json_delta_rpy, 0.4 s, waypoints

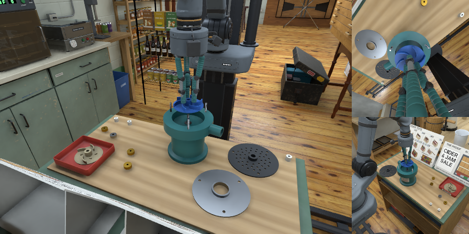R 523 58 1043, 0 0 -100, 0 -100 0, 21. Base. Camera 1078 255 1334, -78 -34 -52, -38 92 -2

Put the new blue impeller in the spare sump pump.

{"arm": {"position": {"x": -0.6, "y": -0.7, "z": -36.0}, "grip": 0.10}, "base": {"forward": 0.1, "left": 0.0, "turn_left": 0.0}}
